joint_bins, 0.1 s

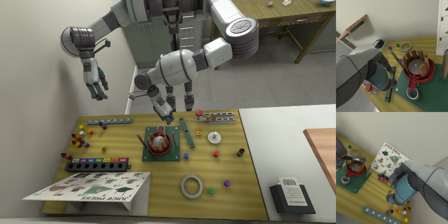R joints 40 68 -16 131 60 -89 43, 539 -351 360, 3 0 -100, 100 0 3, 41, tips 21 27 153, 34 89 154, 9 88 155. L joints 99 13 -109 103 61 -101 139, 614 -59 175, 4 3 -100, -69 -73 -5, 8, tips 21 -38 153, 23 -78 154, 9 -54 92. Torso joints 570. Base. Camera 1045 53 899, -55 -12 -82, -2 99 -13

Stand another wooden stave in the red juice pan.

129 128 128 128 128 127 128 87 128 128 128 128 128 128 128 128 128 129 141 124 143 118 135 121 17 128 128 128 128 128 128 128 128 128 128 128 128 128
